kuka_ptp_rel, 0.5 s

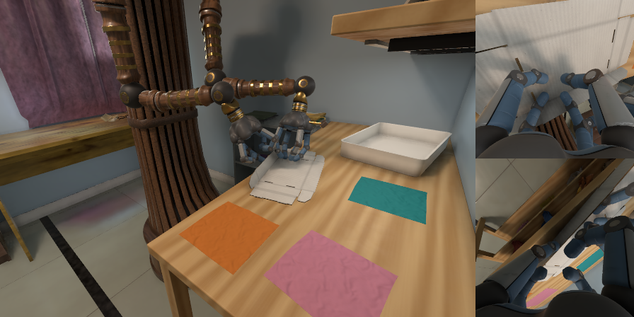R joints 5 -9 -25 105 2 -68 7, 564 -13 841, 43 25 -87, 87 13 47, 15, tips 0 0 178, 34 0 132, 0 35 132, -34 0 132. L joints -60 21 77 87 4 -97 124, 613 100 829, 4 -42 -91, 74 -60 30, 42, tips 0 30 179, 30 0 179, 0 -32 179, -30 0 179. Torso joints 545. Base. Camera 1010 -642 1178, -62 68 -40, 75 66 -4

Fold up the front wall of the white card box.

R: PTP_REL {A1 -0.10, A2 1.18, A3 -0.24, A4 -0.40, A5 0.21, A6 -0.65, A7 0.53}
R: GRIP(0.1)
R: SET_thumb({thumb_x 0.0, thumb_y -0.4, thumb_z 1.1})
L: GRIP(64.1)
L: SET_middle({middle_x 0.5, middle_y 1.8, middle_z -0.1})
